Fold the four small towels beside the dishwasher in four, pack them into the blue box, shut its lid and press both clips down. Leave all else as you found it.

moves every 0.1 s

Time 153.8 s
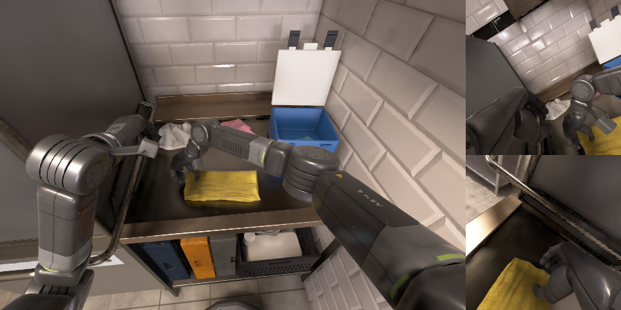C546 R461644358511599499401511502041t515519624i521575625m504574625r487575622l472577609e541581315 L451586341513589543512542410018t515470624i521437625m504436625r488436622l472434610e417618268 E494546

R502496499
hold
hold
hold
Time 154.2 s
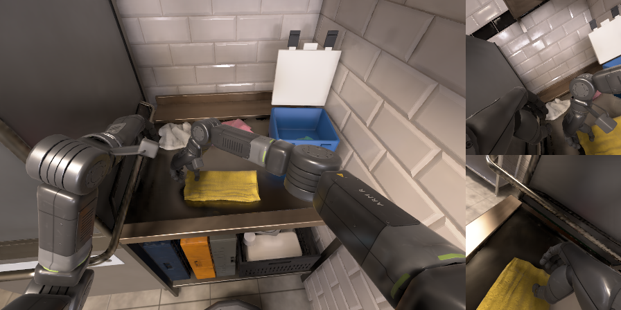C546 R461643358511599500401511502041t515519624i521575625m504574625r487575622l472577609e542580315 L451586341513589543512542410018t515470624i521437625m504436625r488436622l472434610e417618268 E494546

R498504498500500499500
R495508498500500498500
R496510498500500497500
R499510499500500496500
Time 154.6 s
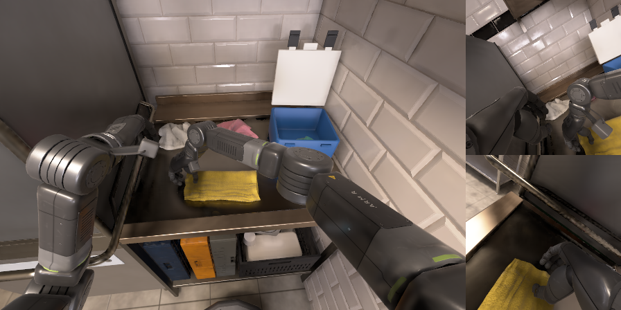C546 R460647358514599499401514502041t515519624i521575625m504574625r487575622l472577609e537581314 L451586341513589543512542410018t515470624i521437625m504436625r488436622l472434610e417618268 E494546

R500509499
R501506499
R502502499
Ri500500501
hold
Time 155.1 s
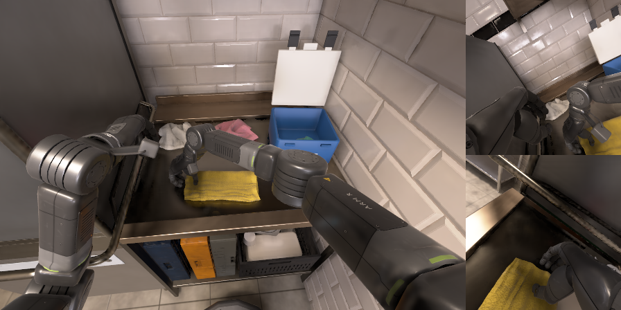C546 R460649358515599499401515502040t515519624i521574625m504574625r487575622l472577609e535582313 L451586341513589543512542410018t515470624i521437625m504436625r488436622l472434610e417618268 E494546

hold
R503501499500500499500t500505500i500496500m500496500r500495500l500495500
R504501499500500498500i500495500
R505501499t500505500m500496500r500495500l500495500
R505501499500500498500t500504500i500495500m500496500r500495500l500495500
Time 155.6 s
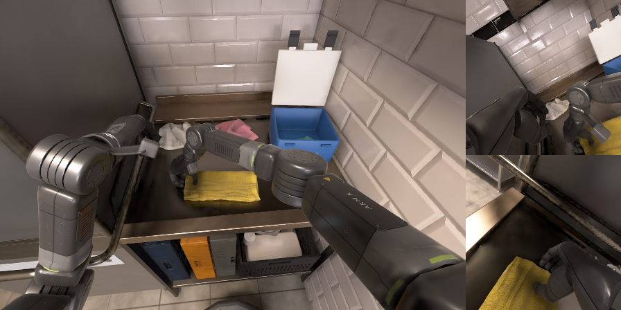C546 R460649358516599499401516502032t515523624i521570625m504571625r487570622l473572609e535581313 L451586341513589543512542410018t515470624i521437625m504436625r488436622l472434610e417618268 E494546

R505500499500500498500t500504500i500495500m500496500r500495500l500495500
R505501499501500498500t500504500i500495500m500496500r500495500l500495500
R505501499501500498500t500504500i500495500m500496500r500495500l500495500
R505500499500500498500t500505500i500496500m500496500r500495500l500495500
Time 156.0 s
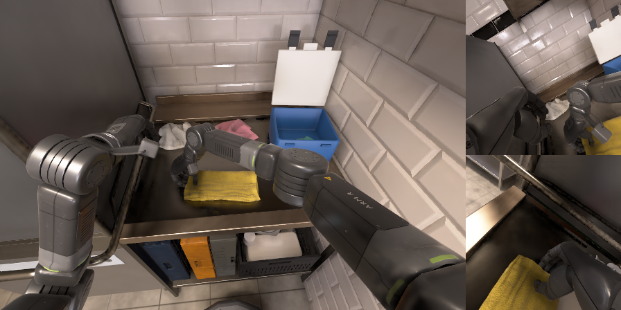C546 R461649358519598500402519502022t515528624i521564625m504566625r487564622l473566609e535581313 L451586341513589543512542410018t515470624i521437625m504436625r488436622l472434610e417618268 E494546

R505500499500500498500t500505500i500496500m500496500r500495500l500495500
R504501499t500505500i500495500m500496500r500495500l500495500
R504500500500500498500t500505500m500496500r500495500l500495500
R504500500t500506500i500496500m500496500r500495500l500495500
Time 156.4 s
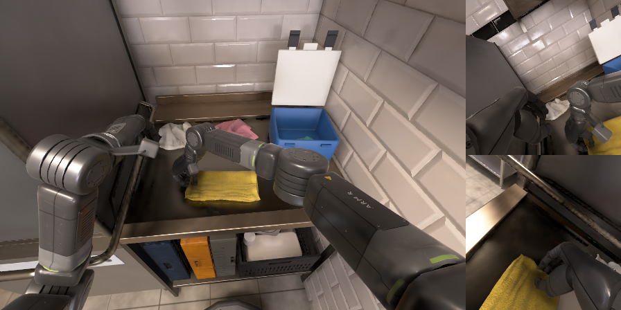C546 R463649358521598499402521502013t516532625i521559625m504562625r487558622l473560609e535581313 L451586341513589543512542410018t515470624i521437625m504436625r488436622l472434610e417618268 E494546

R504501499500500499500t499506499i500495500m500495500r500495500l500495500
R504501499500500499500t499507499i500495500m500495500r500495500l500495500
R505501499500500498500t499507499i500495500m500495500r500494500l500495500
R505501499i500494500m500494500r500494500l500495500
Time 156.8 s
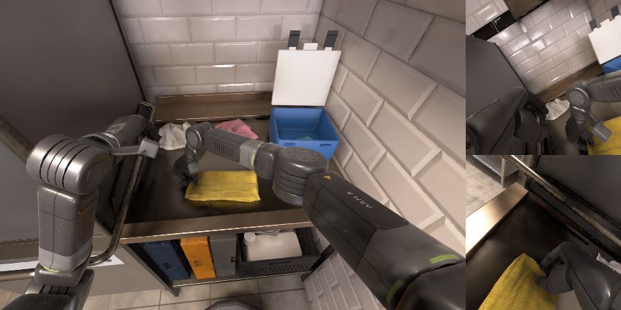C546 R464649358523597499403523502006t515535625i521554626m504558626r487552622l472554609e535581313 L451586341513589543512542410018t515470624i521437625m504436625r488436622l472434610e417618268 E494546

R504501499500500499500t500502499i500494499m500494499r500494500l500495500
R503501499i500493498m500493499
Rm500493499
Rm500493499
